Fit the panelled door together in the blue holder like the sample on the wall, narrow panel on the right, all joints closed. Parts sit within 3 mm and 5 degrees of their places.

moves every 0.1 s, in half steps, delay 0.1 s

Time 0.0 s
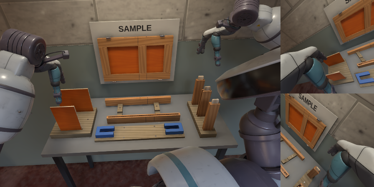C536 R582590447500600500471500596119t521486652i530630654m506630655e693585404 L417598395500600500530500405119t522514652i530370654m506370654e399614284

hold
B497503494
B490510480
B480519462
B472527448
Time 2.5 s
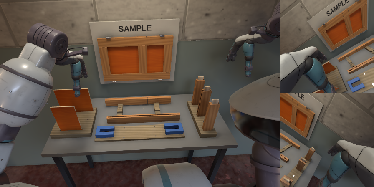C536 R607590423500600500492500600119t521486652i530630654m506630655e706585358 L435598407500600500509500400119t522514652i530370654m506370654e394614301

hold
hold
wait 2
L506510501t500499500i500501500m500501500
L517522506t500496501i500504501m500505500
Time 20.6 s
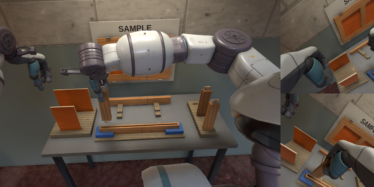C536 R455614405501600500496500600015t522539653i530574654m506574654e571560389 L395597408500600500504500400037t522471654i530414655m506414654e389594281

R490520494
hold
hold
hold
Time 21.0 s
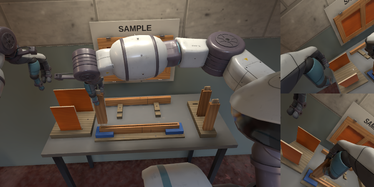C536 R451617403500600500496500600015t522539653i530574654m506574654e568562388 L396597408500600500504500400037t522471654i530414655m506414654e389594281

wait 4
R499502497
R500506496503500499500
R501510494504500500500
R501510494
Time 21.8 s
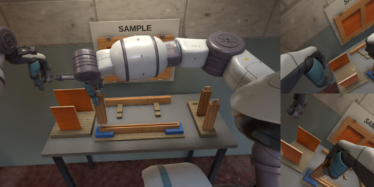C536 R451618403500600501496499600015t522539653i530574654m506574654e568562388 L396597408500600500504500400037t522471654i530414655m506414654e389594281

R502510497
R500512500
R500512500
R500514500
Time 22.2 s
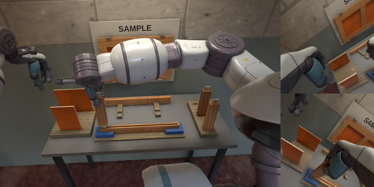C536 R452620402500600502496498600015t522539653i530574654m506574654e568563388 L396597408500600500504500400037t522471654i530414655m506414654e389594281

R498516499501500498500
R498518499
R497518501
R497516501
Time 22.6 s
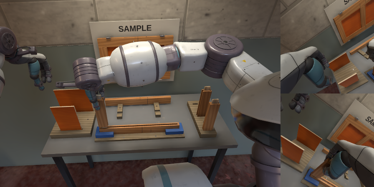C536 R451623402501600503496497600015t522539653i530574654m506574654e567564388 L396597408500600500504500400037t522471654i530414655m506414654e389594281

R498512499
hold
hold
Rt501507498i500496499m500497499 L504502512t500496500i500504500m500503500
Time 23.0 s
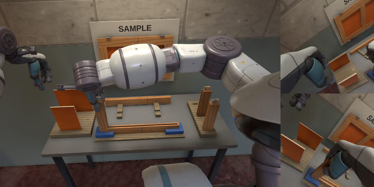C536 R451625402501600503496497600015t521539653i530574654m506574654e567565388 L396597408500600500504500400037t522471654i530414655m506414654e389594281

R500500500t499500500i500499500m500499500 L510506530503500499500t500494500i500505500m500505500
R499490502t500499500i500501500m500501500 L521510558504500500500i500505500e506516548
R501472503 L529514579506500501500t500496499m500501500e511526570
R500442500t500500499i500501500m500502500 L537514596509500501500t500491498i500506499m500502499e516532588
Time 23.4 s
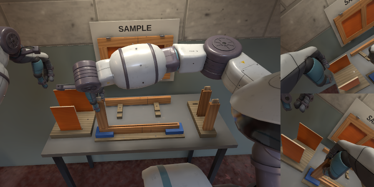C536 R451625402501600503496497600018t521537653i530575654m506575655e567565388 L397598413500600501504501400027t522466654i530418655m506418654e390596286

R502416501t500499500i500501500 L540522602509500501500t499500500i500501500m500501500
R509402501t500495500i500505500m500505500 L537538593509500501500i500499500
R523406505t500492500i500509500m500510500e526434488 L530556577507500500500
R552428511t500493500i500509500m500510500e553428495 L519576549
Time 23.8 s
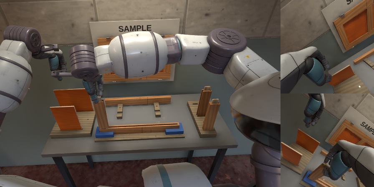C536 R452611402501600503496497600022t521535653i530577654m506578654e568557386 L405603433500600506504506400023t521463653i530421654m506419654e394603304

R579454516i500506500 L510584522504500500500
R605480520498500499500i500503500 L504572505
R613494523 L500550500
R617502523 L500524500
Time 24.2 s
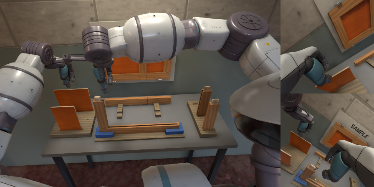C536 R469600406501600503496497600038t521529653i530586654m506587655e588547389 L407619440500600509504509400025t521465653i530419655m506419654e394608303

R617504523
R617504523
R616504522
R616504522
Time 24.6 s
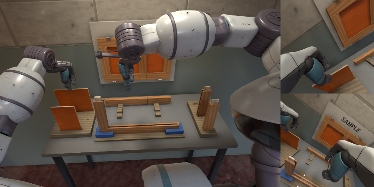C536 R489600410500600503495497600038t521528653i530587654m506587655e606547392 L407621440500600509504509401025t521465653i530419655m506419654e394609303

R616502522
R617502523497500501500
R616504522
R616504525
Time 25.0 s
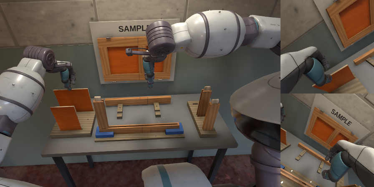C536 R515601415500600502495498600038t521528653i530587654m506587655e636551392 L407621440500600509504509401025t521465653i530419655m506419654e394609303

R615502524e608530482
R615502524498502499500e609530476
R616502522
R616502522
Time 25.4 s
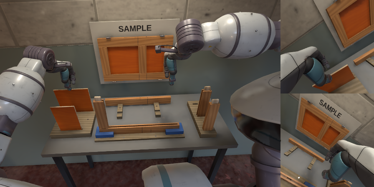C536 R536601419500600502496498600038t521528653i530587654m506587655e653555389 L407621440500600509504509401025t521465653i530419655m506419654e394608303

R616502522498500499500
R616502522
R614504521e597522445
R607516521e590526445
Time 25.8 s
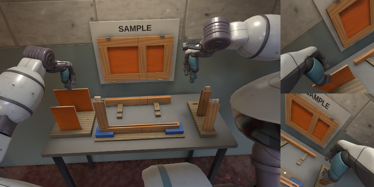C536 R559602424500600501496499600038t521528653i530587654m506587655e675561380 L407621440500600509504509401025t521465653i530419655m506419654e394609303

R593534517e578530449
R565558512
R535576508
R511568505
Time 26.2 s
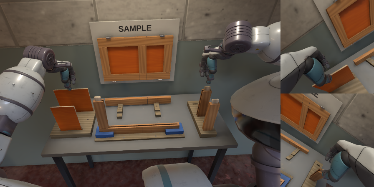C536 R578608427500600501496499600038t521528653i530587654m506587655e691567370 L408621439500600509504509401025t521465653i530419655m506419654e394609303

R502548501
R498520499
hold
R500500500
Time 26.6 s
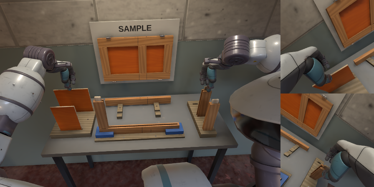C536 R579618428500600501496499600038t521528653i530587654m506587655e693573370 L407621440500600509504509400025t521465653i530419655m506419654e394609303

hold
hold
R500512500
R501528498
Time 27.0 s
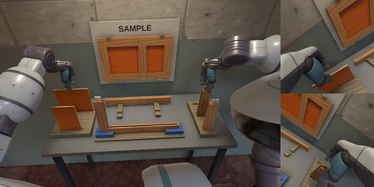C536 R580618428500600501496499600038t521528653i530587654m506587655e693573370 L407621440500600509504509400025t521465653i530419655m506419654e394609303

R501548498
R500560500t500502500m500498500e501522503
R500556500t500505500i500496500m500495500
R500540500m500495500
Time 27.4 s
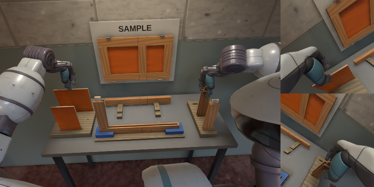C536 R580628428501600501496499600037t521529653i530587654m506586655e693576370 L407621440500600509504509400025t521465653i530419655m506419654e394609303

R500520500t500504500m500495500
Rt500503500i500496500m500495500
Rt500503500m500495500
Rt500503500i500496500m500495500
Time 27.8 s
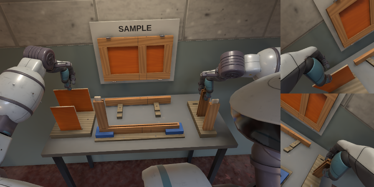C536 R580632428500600501496499600026t521534653i530581654m506580655e693579371 L407621440500600509504509401025t521465653i530419655m506419654e394609303

Rt500504500i500496500m500495500
Rt500504500i500496500m500495500
Rt500504500i500496500m500495500
Rt500499500i500496500m500500499
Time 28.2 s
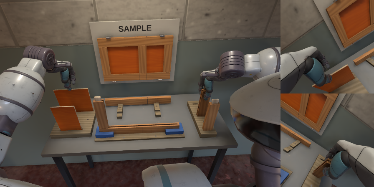C536 R580632428500600501496499600018t522538653i530577654m506575655e693579371 L407621440500600509504509400025t521465653i530419655m506419654e394609303

Rt500501500i500501500m500498499
Rt500507498i500498499m500497499
Rt501513497i500495498m500495499
Rt501516496i500492498m501494498
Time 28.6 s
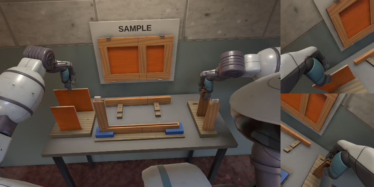C536 R580632428500600501496499600016t522538653i530576654m505574655e693579371 L407621440500600509504509400025t521465653i530419655m506419654e394609303

Rt501514496
Rt501514496
Ri499492497
R500494500
R500482500
R500460500
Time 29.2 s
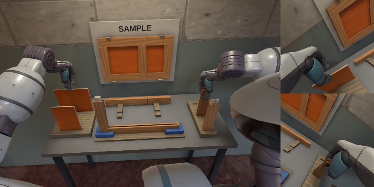C536 R580631428500600501496499600015t522539653i529575654m506574655e693578370 L407621440500600509504509400025t521465653i530419655m506419654e394609303

R500438500
R490424496
R472424492e470456514
R447444484e455454527
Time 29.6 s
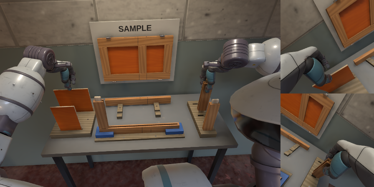C536 R579619427500600501496499600015t522539653i529575654m506574655e693574370 L407621440500600509504509400025t521465653i530419655m506419654e394609303

R422470478
R406492473
R396500471
R392500469
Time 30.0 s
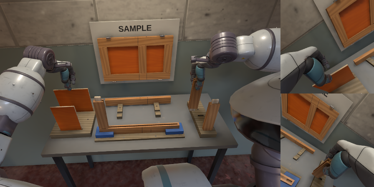C536 R563614422500600501496499600015t522539653i529575654m506574655e681567378 L407621440500600509504509400025t521465653i530419655m506419654e394609303

R391500468e396478551
R392500466e396474544
R392500466
R391500468
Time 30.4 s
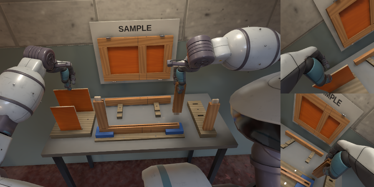C536 R541614416501600501496499600015t522539653i529575654m506574655e661563388 L407621440500600509504509400025t521465653i530419655m506419654e394609303

R391500468
R392500469
R395500468
R406502470
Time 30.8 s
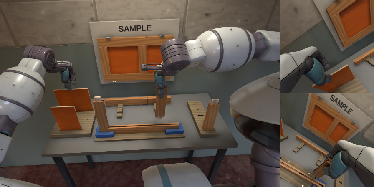C536 R519614409501600501496499600015t522539653i529575654m506574655e638560395 L407621440500600509504509400025t521465653i530419655m506419654e394609303

R421504475
R447510484
R472518492
R490520496
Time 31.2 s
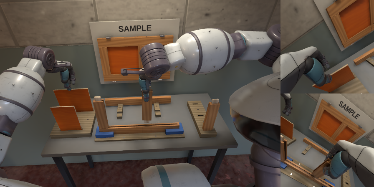C536 R505615405501600501496499600015t522539653i529575654m506574655e621560397 L407621440500600509504509400025t521465653i530419655m506419654e394609303

R500512500
R500502500
hold
hold
hold
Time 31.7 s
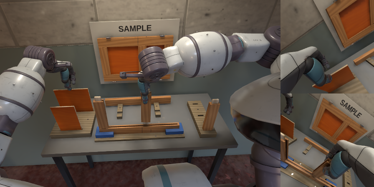C536 R504617404500600501496499600015t522539653i529575654m506574655e619561397 L407621440500600509504509400025t521465653i530419655m506419654e394609303

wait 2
R500502500500498500500
R500506500501494498500
R502508501499490497500
R501508503499490497500
R501510503
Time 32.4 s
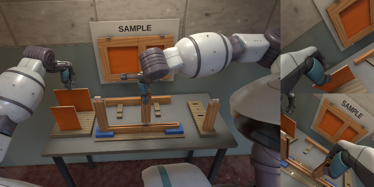C536 R504618405501600501492499600015t522539653i529575654m506574655e620561397 L407621440500600509504509400025t521465653i530419655m506419654e394609303

R500512500501496498500
R499512497
R498512499
R500516500
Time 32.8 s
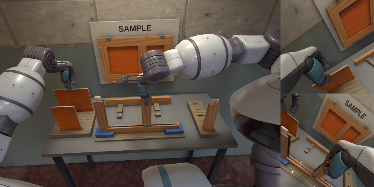C536 R504621405502600501489499599015t522539653i529575654m506574655e620563397 L407621440500600509504509400025t521465653i530419655m506419654e394609303

R500520500e502502501
R501520498
R499518497502500501500
hold
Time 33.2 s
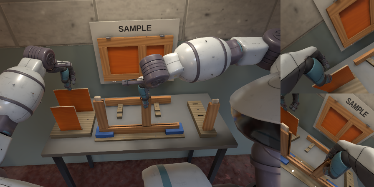C536 R504624405502600501489499599015t522539653i529575654m506574655e620563398 L407621440500600509504509400025t521465653i530419655m506419654e394609303

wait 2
Rt500510497i500495498m500495498
Rt500503499i500498499m500498499
Rt500499500i500501500m500501500
R500502500
Ri500501500m500501500
Rt500499500i500501500m500501500
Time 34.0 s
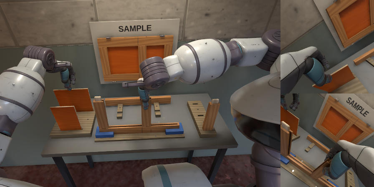C536 R504626404502600502489498599019t522537653i529577654m506575655e620564398 L407621440500600509504509400025t521465653i530419655m506419654e394609303

Rt500497500i500503500m500503500
Rt500496500i500504500m500504500
Ri500503500m500504500
Rt500499500m500504500
R500498500i500501501m500503500
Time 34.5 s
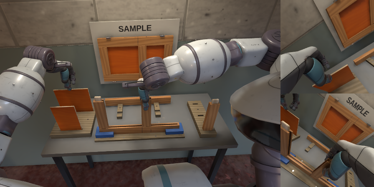C536 R504626404502600502489498599026t522534653i530581654m506580655e620564398 L407621440500600509504509400025t521465653i530419655m506419654e394609303

R502488501t500497500i500505501m500506500
R502472501t500495500i500506500m500506499
R500444500
R500420500m500502500
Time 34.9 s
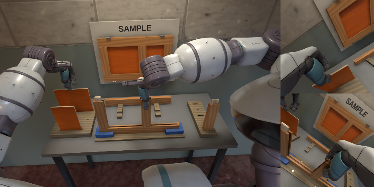C536 R504622405502600502489498599035t521530653i530586654m506586654e620561397 L407621440500600509504509400025t521465653i530419655m506419654e394609303

R503402499500504500500
R510404499500512500500
R524426499500528500500
R538454500500544500500e496436476
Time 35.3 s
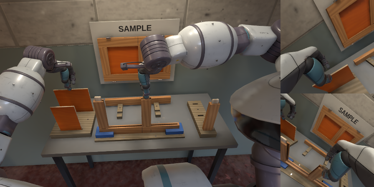C536 R505606404502600502492498600038t521529653i530587654m506587655e621554395 L407621440500600509504509400025t521465653i530419655m506419654e394609303

R549480500500556500500e493432472
R554492500501564498500e491442476
R558502498500566500500e491442473
R558504501500566500500e491450476
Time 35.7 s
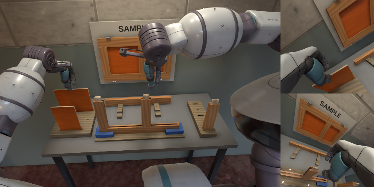C536 R514600404501600502528498596038t521529653i530587654m506587655e620543390 L407621439500600509504509400025t521465653i530419655m506419654e394609303

R558502501501566498500e493462481
R558504498501568498500e490458478
R557504500501568498500e495460478
R558502498500568500500e504476486
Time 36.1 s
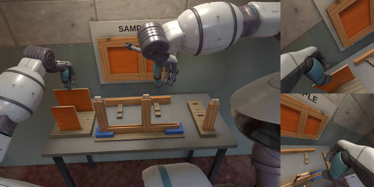C536 R525600404501600501567498574038t521529653i530587654m506587655e619534386 L407621440500600509504509400025t521465653i530419655m506419654e394609303

R558504498498566499500e508494495
R558504501498566499500e510488492
R557504500498566499500e512482488
R558502498500568500500e517480487
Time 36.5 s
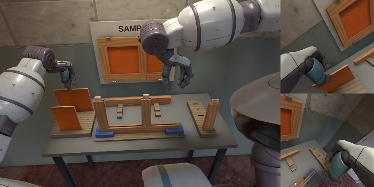C536 R537600403500600501593499536038t521529653i530587654m506587655e621530384 L407621440500600509504509400025t521465653i530419655m506419654e394609303

R556502497500568500500e522488490
R558504498498568499500e528496493
R557506500498566499500e534500495
R557504500498566499500e542500493
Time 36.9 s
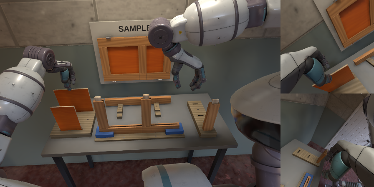C536 R549601403500600501599500485038t521529653i530587654m506587655e628527381 L407621439500600509504509401025t521465653i530419655m506419654e394609303

R556504497498566499500e546502493
R556504497498568499500e556512497
R557504500498568499500e563516497
R557504500497566501500
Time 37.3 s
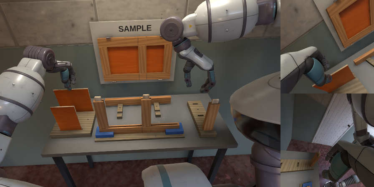C536 R559601402501600501585500447038t521529653i530587654m506587655e636527380 L407621440500600509504509401025t521465653i530419655m506419654e394609303

R555504499499566502500
R553502498500566500500
R553502498500566500500e581528487
R553504498497564501500e588540486
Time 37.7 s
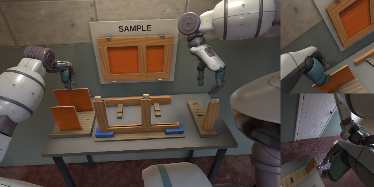C536 R571602402501600501547501412038t521529653i530587654m506587655e654531377 L407621440500600509504509401025t521465653i530419655m506419654e394608303

R551518501497560501500e591556490
R544536501499552502500e579554490
R531560500499536502500
R515574498500518500500
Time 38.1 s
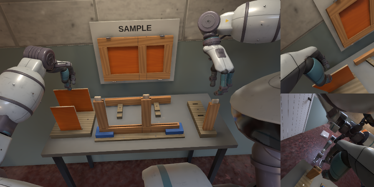C536 R580605402500600500513500401038t521529653i530587654m506587655e667539375 L407621440500600509504509401025t521465653i530419655m506419654e394609303

R506564499500506500500
R500544500500502500500
R499520502
R500508500
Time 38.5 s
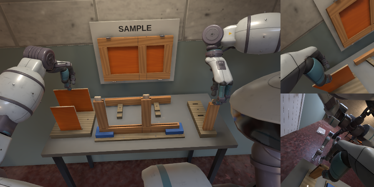C536 R582618402500600500504500400038t521529653i530587654m506587655e671546376 L407621440500600509504509400025t521465653i530419655m506419654e394609303

hold
hold
hold
R503512499
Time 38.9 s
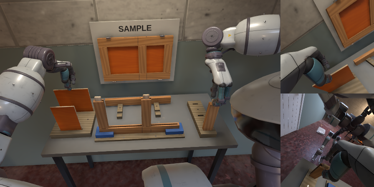C536 R582619402500600500504500400038t521529653i530587654m506587655e671546376 L407621440500600509504509400025t521465653i530419655m506419654e394609303

R506528499
R507548497e503518507
R504558498t500502500m500498500e502520508
R503554499t500505500i500496500m500495500e499520509
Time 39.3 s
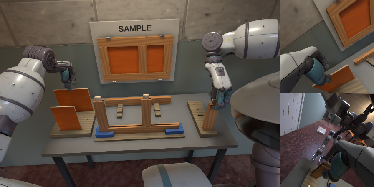C536 R583625402500600500504500400038t521529653i530587654m506587655e672548377 L407621440500600509504509401025t521465653i530419655m506419654e394609303

R500540500t500505500m500495500e500518507
R500522500t500505500m500494500e500510504
Rt500504500i500496500m500494500
Rt500503500m500494500
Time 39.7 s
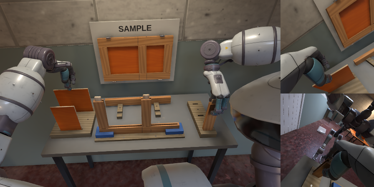C536 R583632402500600500504500400027t522535653i530583654m506581655e671551379 L407621440500600509504509400025t521465653i530419655m506419654e394609303

Rt500504500i500496500m500494499
Rt500504500i500496500m500494500
Rt500501500i500496500m500495500
Rt499499500i500496500m500501500
